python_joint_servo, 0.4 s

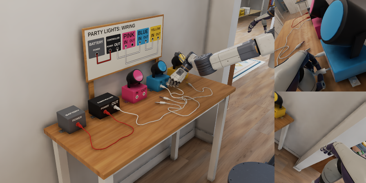R joints -10 60 48 130 72 -100 16, 375 -442 1111, 0 0 -100, 100 0 0, 96, tips 15 -12 123, 21 106 124, 4 106 125, -13 107 122, -28 104 102. L joints 60 22 -82 72 29 -97 152, 640 204 825, 37 -2 -93, 3 -100 3, 2, tips 16 -34 106, 18 -57 107, 7 -45 63, -10 -43 56, -22 -42 51. Torso joints 736. Base. Camera -232 1504 1519, 60 -68 -43, -74 -67 1
right.servo_j([-0.168, 1.044, 0.830, 2.269, 1.263, -1.754, 0.280])
right.gripper.move(0.096)
right.move_thumb(0.015, -0.012, 0.123)
right.move_index(0.021, 0.106, 0.124)
right.move_middle(0.004, 0.106, 0.125)
right.move_ring(-0.013, 0.107, 0.122)
right.move_little(-0.028, 0.104, 0.102)
left.servo_j([1.045, 0.382, -1.431, 1.264, 0.498, -1.701, 2.653])
left.gripper.move(0.002)
left.move_thumb(0.016, -0.034, 0.106)
left.move_index(0.018, -0.057, 0.107)
left.move_middle(0.007, -0.045, 0.063)
left.move_ring(-0.010, -0.043, 0.056)
left.move_little(-0.022, -0.042, 0.051)
torso.move(0.736)
base.move(0.000, 0.000, 0.000)

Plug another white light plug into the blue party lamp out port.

right.servo_j([-0.166, 1.051, 0.816, 2.262, 1.260, -1.744, 0.283])
left.servo_j([1.061, 0.324, -1.417, 1.139, 0.502, -1.670, 2.621])
left.gripper.move(0.000)
left.move_thumb(0.020, -0.050, 0.097)
left.move_index(0.022, -0.041, 0.097)
left.move_little(-0.021, -0.041, 0.051)
